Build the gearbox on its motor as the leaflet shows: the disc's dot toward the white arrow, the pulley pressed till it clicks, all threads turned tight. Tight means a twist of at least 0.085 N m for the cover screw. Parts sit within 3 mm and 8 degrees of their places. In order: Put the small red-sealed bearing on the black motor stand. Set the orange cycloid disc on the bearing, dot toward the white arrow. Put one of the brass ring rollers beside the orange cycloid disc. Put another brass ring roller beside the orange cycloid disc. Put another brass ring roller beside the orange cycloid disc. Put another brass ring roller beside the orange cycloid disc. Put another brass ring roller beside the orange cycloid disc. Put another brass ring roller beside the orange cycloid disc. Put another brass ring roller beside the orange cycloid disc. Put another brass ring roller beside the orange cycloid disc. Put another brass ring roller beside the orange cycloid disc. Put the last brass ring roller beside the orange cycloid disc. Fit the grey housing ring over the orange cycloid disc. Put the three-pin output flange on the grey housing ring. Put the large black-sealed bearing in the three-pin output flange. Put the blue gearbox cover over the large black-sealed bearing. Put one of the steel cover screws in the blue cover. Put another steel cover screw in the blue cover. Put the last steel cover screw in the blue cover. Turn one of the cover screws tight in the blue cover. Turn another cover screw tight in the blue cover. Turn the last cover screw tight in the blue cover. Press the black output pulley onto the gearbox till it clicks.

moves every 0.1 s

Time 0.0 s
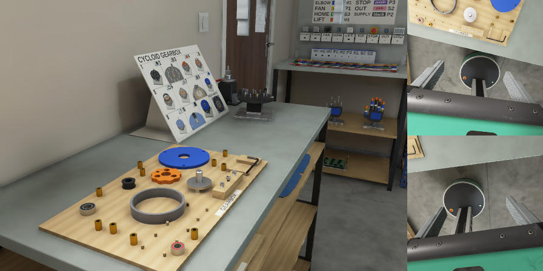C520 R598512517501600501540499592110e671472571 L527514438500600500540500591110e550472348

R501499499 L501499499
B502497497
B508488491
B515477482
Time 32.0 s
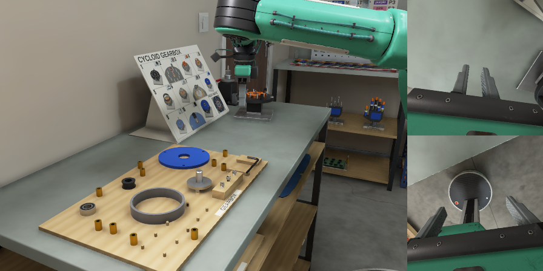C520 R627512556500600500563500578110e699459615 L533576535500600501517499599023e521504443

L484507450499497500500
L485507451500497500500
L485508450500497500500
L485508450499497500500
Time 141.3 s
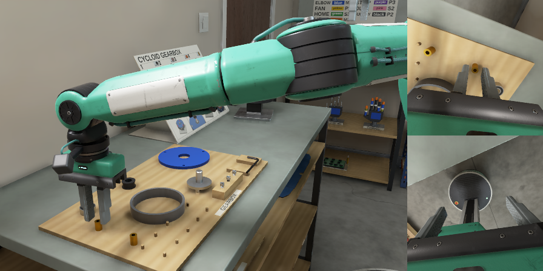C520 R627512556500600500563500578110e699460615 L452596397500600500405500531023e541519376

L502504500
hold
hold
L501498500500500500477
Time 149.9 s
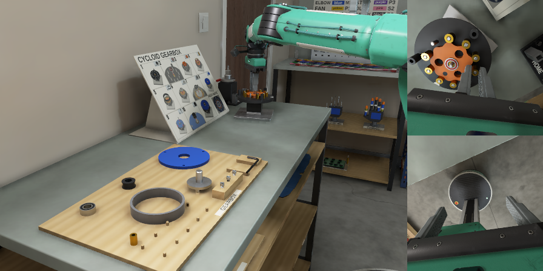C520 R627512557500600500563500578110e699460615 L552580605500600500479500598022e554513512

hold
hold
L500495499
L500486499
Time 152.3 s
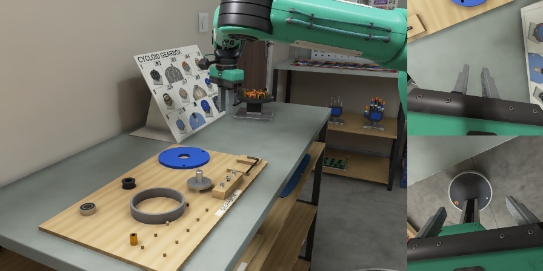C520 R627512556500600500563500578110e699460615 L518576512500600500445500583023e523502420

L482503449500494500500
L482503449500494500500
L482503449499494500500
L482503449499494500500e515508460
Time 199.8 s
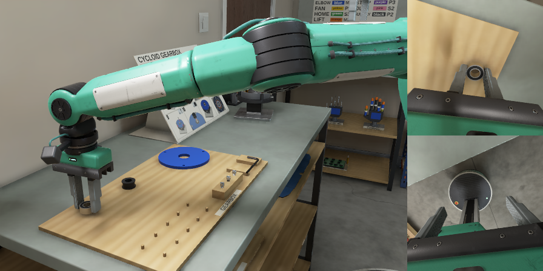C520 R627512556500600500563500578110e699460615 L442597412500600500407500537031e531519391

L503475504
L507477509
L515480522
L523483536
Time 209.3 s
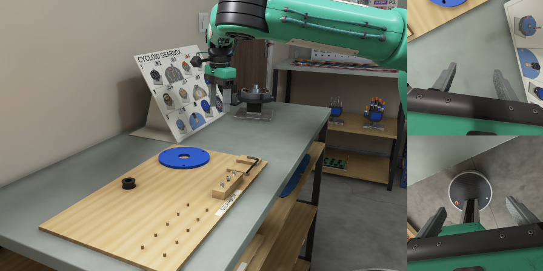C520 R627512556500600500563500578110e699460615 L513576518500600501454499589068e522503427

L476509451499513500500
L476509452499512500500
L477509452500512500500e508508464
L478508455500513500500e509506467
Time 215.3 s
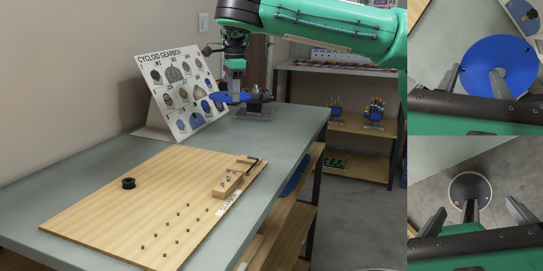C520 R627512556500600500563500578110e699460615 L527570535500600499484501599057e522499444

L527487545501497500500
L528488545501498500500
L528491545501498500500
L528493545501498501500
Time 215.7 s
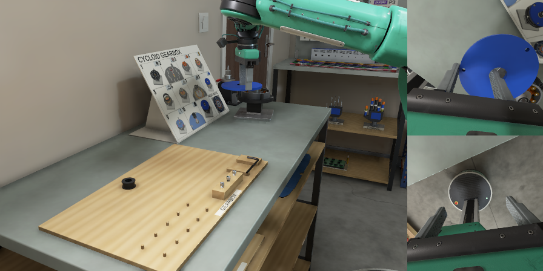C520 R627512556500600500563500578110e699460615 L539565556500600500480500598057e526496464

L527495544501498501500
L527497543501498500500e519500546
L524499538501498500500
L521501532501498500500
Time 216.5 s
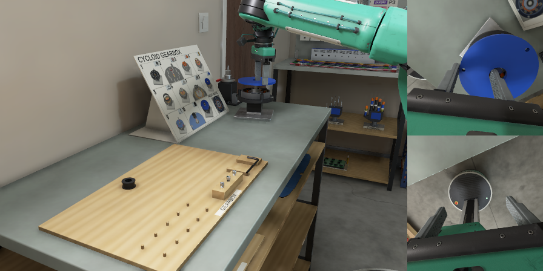C520 R627512557500600500563500578110e699459615 L556568583500600500476500597057e539499492

L500503499
hold
hold
hold
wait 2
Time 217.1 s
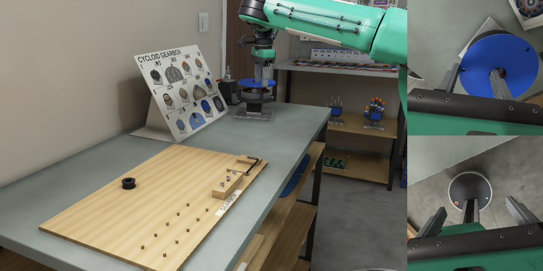C520 R627512557500600500563500578110e699459615 L556569583500600500476500597057e539500492

L500498497
hold
hold
hold
L500500498
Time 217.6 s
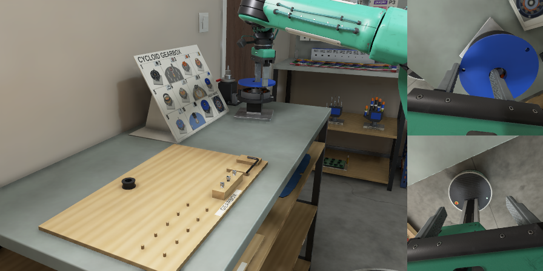C520 R627512557500600500563500578110e699460615 L556569583500600500476500597057e539500492

L500502498
L499502498501500501500
L500501498
L500501498502500501500
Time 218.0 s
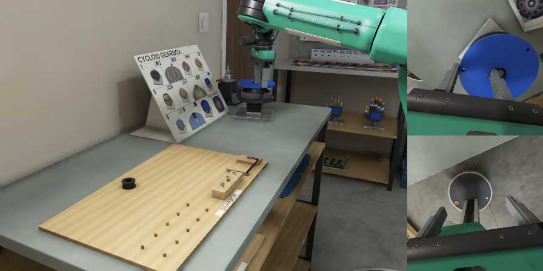C520 R627512557500600500563500578110e699460615 L556570583499600501476499597057e538500491

L501502498
L500502498502500500500
L500502499503500500500
L500502499
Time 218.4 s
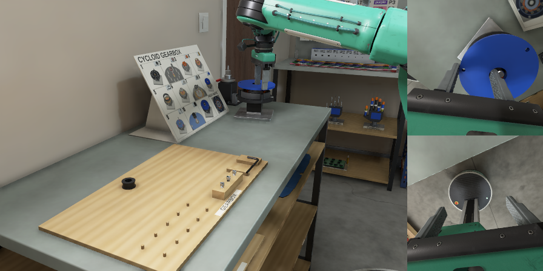C520 R627512557500600500563500578110e699460615 L556571583499600504476496597057e537500490

L500501498502500501500
L500501499502500501500
L500501499502500501500
L501502499502500500500
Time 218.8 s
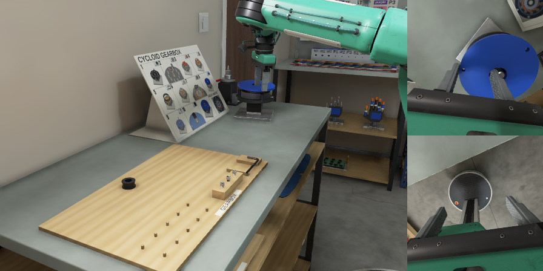C520 R627512557500600500563500578110e699460615 L556572583498600507476493597057e537501489

L501502498503500500500
L500502498
L500502498502500501500
L500502499502500501500
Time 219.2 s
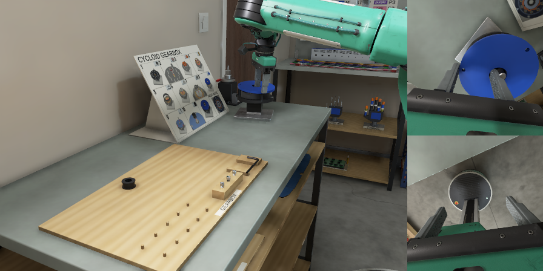C520 R627512557500600500563500578110e699460615 L556574583497599510476490597057e536501488

L500502499502500501500
L500502499502500500500
L500501498502500500500
L500500498
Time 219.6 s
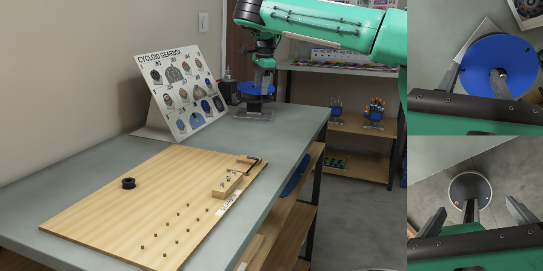C520 R627512557500600500563500578110e699460615 L555575583497599512476487596057e535502487

hold
L501500499
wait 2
L500500499500500500510
L500500499500500500504
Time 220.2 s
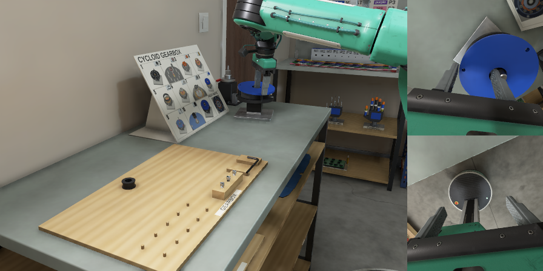C520 R627512557500600500563500578110e699460615 L556575583497599513476487596066e535502487

hold
hold
L501499499502500501500
L501497498505500501500
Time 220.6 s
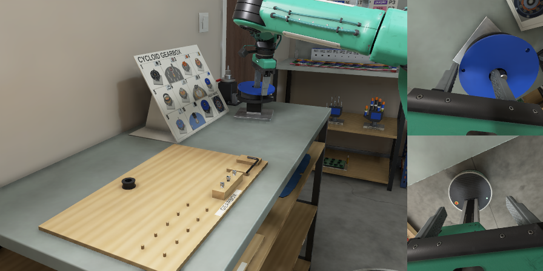C520 R627512557500600500563500578110e699460615 L556575583496599514476486596061e535502487

L500496497507500502500
L500497498507500502500
L500498498506500501500
hold
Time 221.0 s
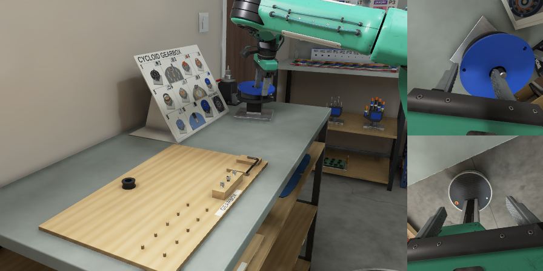C520 R627512556500600500563500578110e699460615 L556575583494597523477476594061e533501482

L500498499
hold
L501499499500500500494
hold
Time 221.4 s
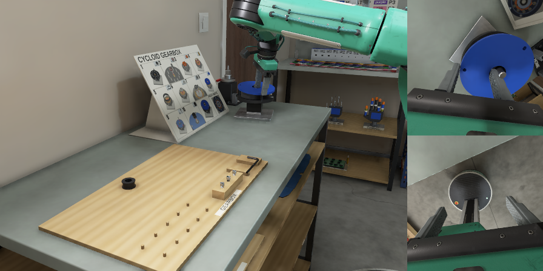C520 R627512557500600500563500578110e699460615 L556574583494597524476476594055e532501482

hold
hold
L500499499500500500496
hold
hold
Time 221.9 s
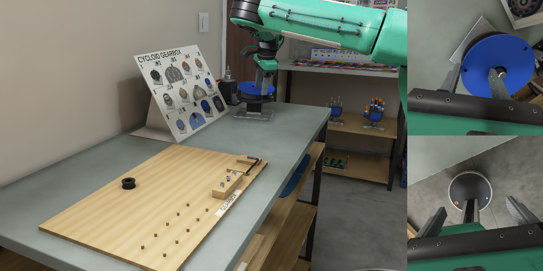C520 R627512557500600500563500578110e699460615 L556574583494597523476476594051e532501482

L501499499500500500497
hold
L500499499501500501496
L500499499
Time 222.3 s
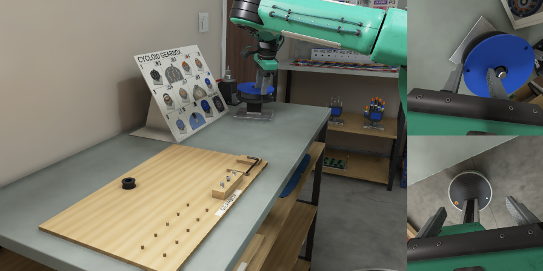C520 R627512557500600500563500578110e699460615 L556575583494597524477476594044e532501482

L500499499500500500500
hold
hold
L501494497e501495500
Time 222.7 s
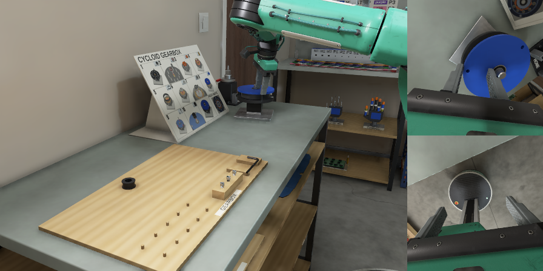C520 R627512557500600500563500578110e699460615 L555575583494597524477476594044e533501482

L501487495
L499480490499500499500
L497478482496500499478
L495484471490500498500
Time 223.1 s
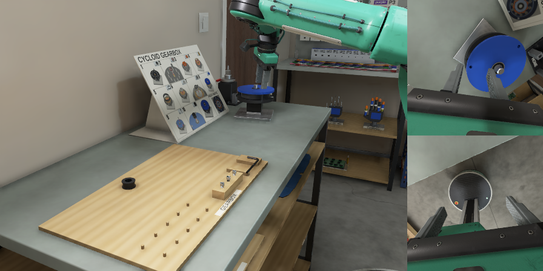C520 R627512557500600500563500578110e699459615 L555567579495598521476478595041e532496479

L493494461486500496500
L490501452487500496500
L487504445489500497500
L486505443493500498500e488498461
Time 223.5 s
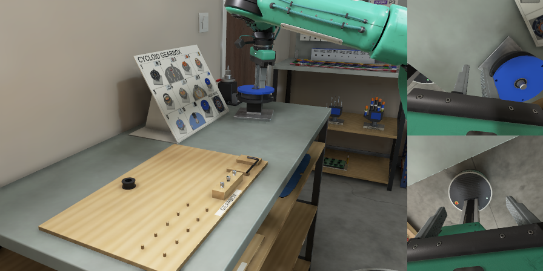C520 R627512557500600500563500578110e699459615 L551567560499600503476497597022e528495468

L486506444
L487507445498500500500
L487507445
L486507445
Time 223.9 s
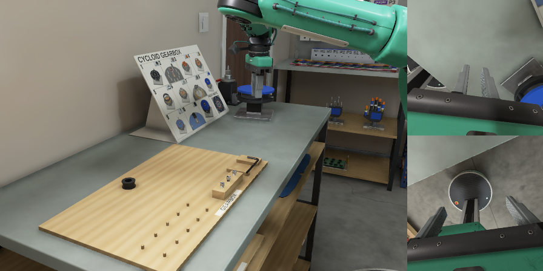C520 R627512556500600500563500578110e699460615 L544570536500600500476500597022e523496447

L486507445e497504446
L487507445
L487506446
L487507446
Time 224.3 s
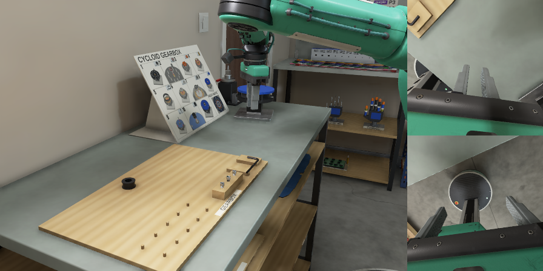C520 R627512556500600500563500578110e699460615 L538573513500600500476500597022e523499422

L487507446
L487507446e514511445
L487507447
L487506447
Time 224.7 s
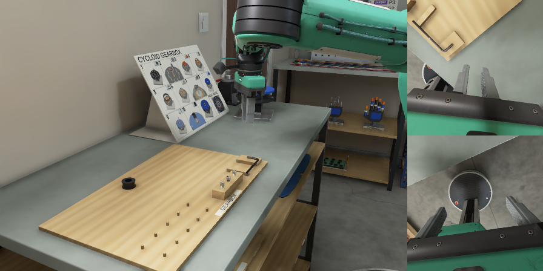C520 R627512556500600500563500578110e699460615 L532577489500600500476500597022e529504398

L487506446
L487507447
L487507449500500500500
L490506455
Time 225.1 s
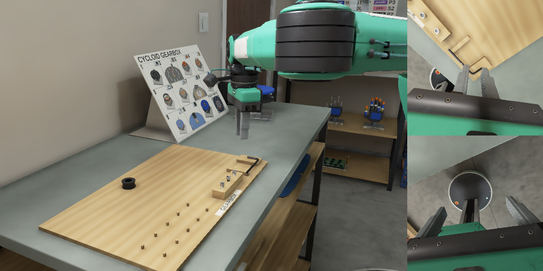C520 R627512556500600500563500578110e699460615 L525580466500600501476499597022e542514375

L492506462
L492507467
L493509471
L495513475
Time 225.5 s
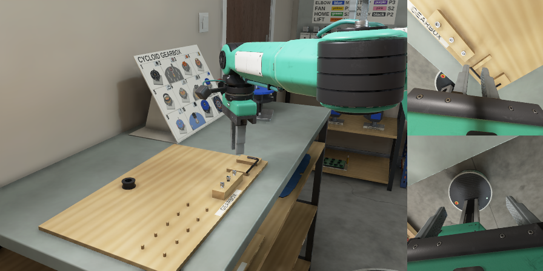C520 R627512556500600500563500578110e699460615 L522583451500600501476499597022e552521363

L495516479
L498514487
L500510495
L501505500
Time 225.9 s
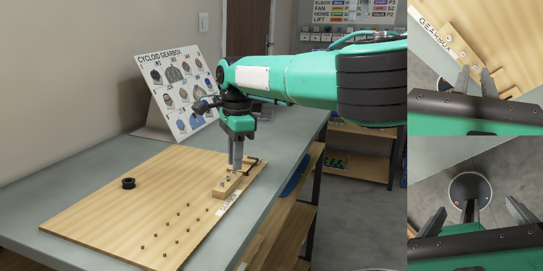C520 R627512556500600500563500578110e699460615 L520590445500600500476500597022e556523360

hold
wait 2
L501498500
hold
L501498501
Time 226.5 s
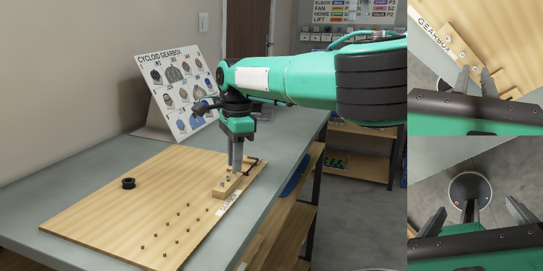C520 R627512556500600500563500578110e699460615 L520590445500600500476500597022e556523360

hold
L502498501
hold
hold
L501502499
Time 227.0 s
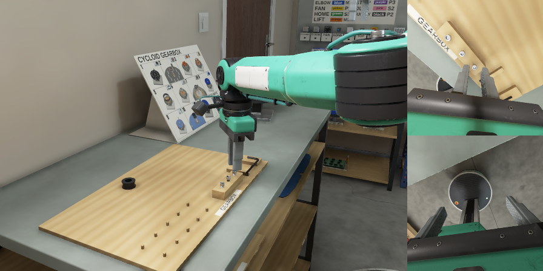C520 R627512556500600500563500578110e699460615 L520590446500600500476500597022e556523360

L500506499
L500507499
L501505500
L501503500
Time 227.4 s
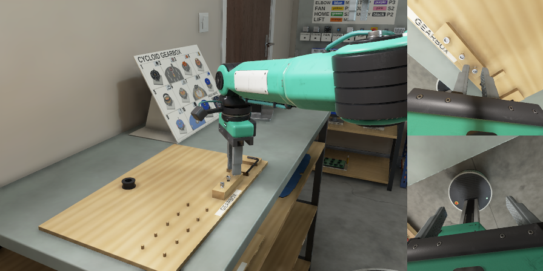C520 R627512556500600500563500578110e699460615 L520593445500600500476500597022e556523360

hold
hold
L502499500500500500478
hold
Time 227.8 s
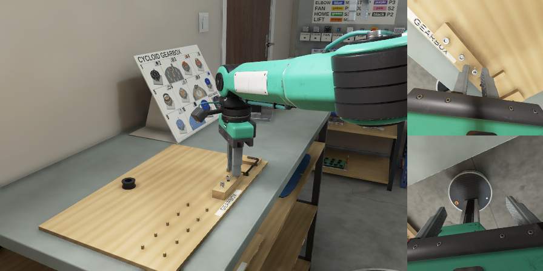C520 R627512556500600500563500578110e699460615 L520593445500600500476500597014e556523360

hold
hold
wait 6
L501490500
L501480500
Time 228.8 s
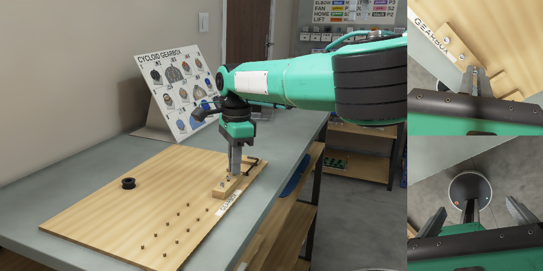C520 R627512556500600500563500578110e699460615 L520592445500600500476500597009e556523360

L501474500
L502473503
L505472515
L509472529
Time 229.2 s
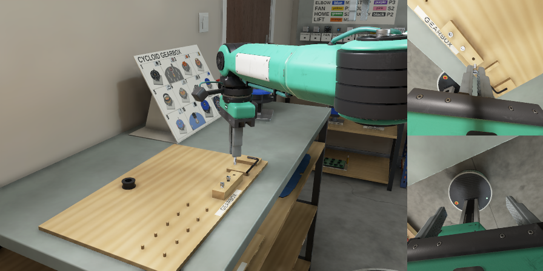C520 R627512556500600500563500578110e699460615 L520581448500600500476499597009e555522361

Re499499500 L512479540e471479528
L514486547
L514489551
L515492551
